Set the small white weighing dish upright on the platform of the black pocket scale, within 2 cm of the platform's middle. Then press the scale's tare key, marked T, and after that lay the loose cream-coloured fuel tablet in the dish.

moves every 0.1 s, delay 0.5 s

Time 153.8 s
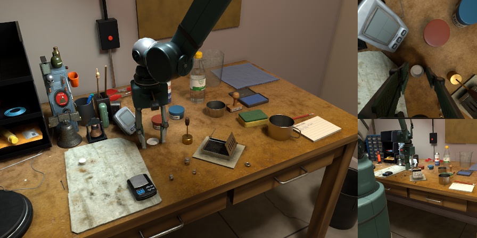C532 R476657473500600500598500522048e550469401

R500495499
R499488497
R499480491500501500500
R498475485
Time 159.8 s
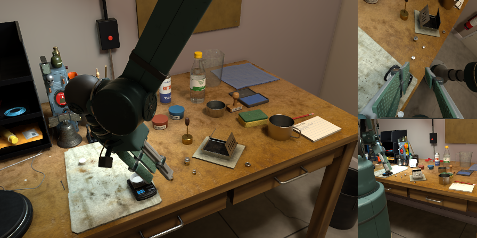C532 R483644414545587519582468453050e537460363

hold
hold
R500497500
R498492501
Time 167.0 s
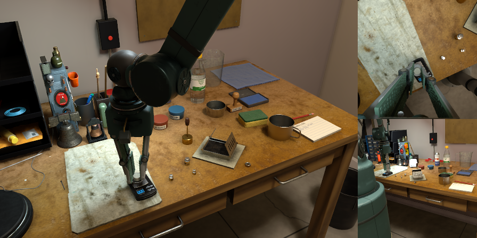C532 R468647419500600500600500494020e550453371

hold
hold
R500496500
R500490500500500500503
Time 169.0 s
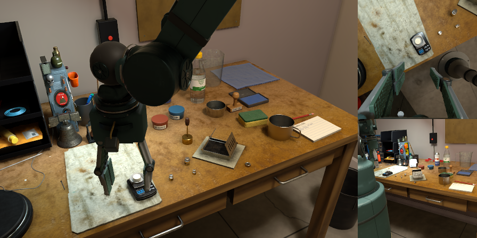C532 R466634394500600501600500494081e559444355

hold
hold
hold
hold
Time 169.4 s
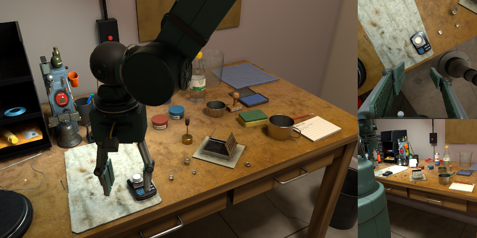C532 R466634394500600500600500494081e559444355

hold
hold
hold
hold
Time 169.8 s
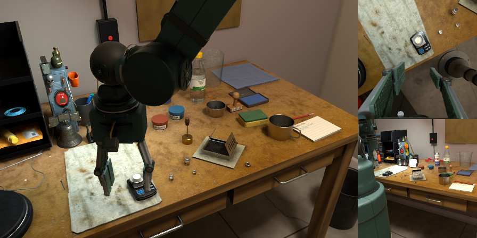C532 R466634394500600500600500494081e559444355

hold
hold
hold
hold
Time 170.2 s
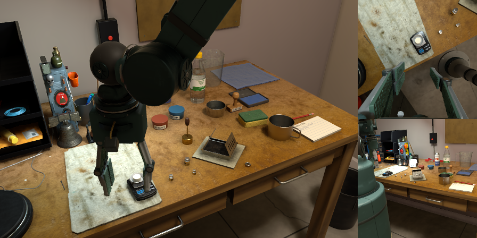C532 R466634394500600500600500494081e559444355

hold
hold
hold
hold
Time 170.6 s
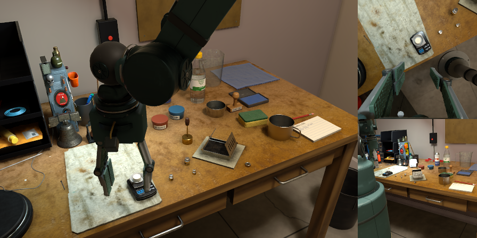C532 R466634394500600500600500494081e559444355

done
